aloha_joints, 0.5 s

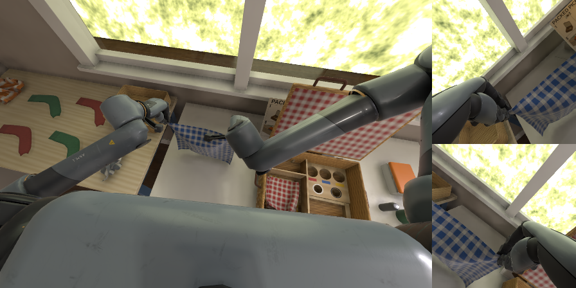R joints 88 47 -118 135 24 -78 134, 422 -26 1077, 5 3 -100, 100 -9 4, 0, tips 16 41 123, 24 51 125, 6 48 123, -14 43 56. L joints -10 60 -22 138 20 -63 42, 452 239 1090, 5 3 -100, -98 20 -5, 0, tips 16 -45 123, 24 -53 126, 6 -45 122, -14 -43 56. Torso joints 868. Base. Head 6 63. Camera 113 7 1602, 45 5 -89, 10 -99 0
[-0.168, 1.053, -0.388, 2.411, 0.352, -1.096, 0.730, 0.00, 0.016, -0.045, 0.123, 0.024, -0.053, 0.126, 0.006, -0.045, 0.122, -0.014, -0.043, 0.056, 1.532, 0.815, -2.061, 2.362, 0.422, -1.362, 2.338, 0.00, 0.016, 0.041, 0.123, 0.024, 0.051, 0.125, 0.006, 0.048, 0.123, -0.014, 0.043, 0.056, 0.868, 0.000, 0.000, 0.000, 0.101, 1.098]

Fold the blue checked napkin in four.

[-0.183, 1.002, -0.431, 2.398, 0.237, -1.137, 0.803, 0.00, 0.022, -0.078, 0.105, 0.022, -0.030, 0.115, 0.006, -0.034, 0.115, -0.013, -0.043, 0.056, 1.543, 0.771, -2.043, 2.359, 0.493, -1.444, 2.336, 0.00, 0.022, 0.076, 0.105, 0.022, 0.031, 0.115, 0.006, 0.035, 0.114, -0.013, 0.042, 0.057, 0.867, 0.000, 0.000, 0.000, 0.100, 1.098]
